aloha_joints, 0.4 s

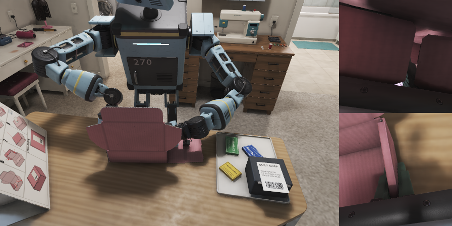R joints 113 34 -113 112 41 -68 95, 545 -140 24, 60 -1 -80, -1 -100 1, 10. L joints 79 33 -70 83 126 -48 105, 520 12 45, -5 -93 -37, 100 -5 0, 21. Torso joints 433. Base. Camera 1178 97 669, -80 -1 -59, -1 100 1
[1.377, 0.571, -1.228, 1.453, 2.191, -0.846, 1.829, 0.19, 1.978, 0.588, -1.967, 1.958, 0.723, -1.190, 1.664, 0.09, 0.433, 0.000, 0.000, 0.000]

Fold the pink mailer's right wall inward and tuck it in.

[1.346, 0.554, -1.209, 1.419, 2.214, -0.857, 1.775, 0.20, 1.937, 0.571, -1.993, 1.932, 0.631, -1.189, 1.710, 0.08, 0.431, 0.000, 0.000, 0.000]
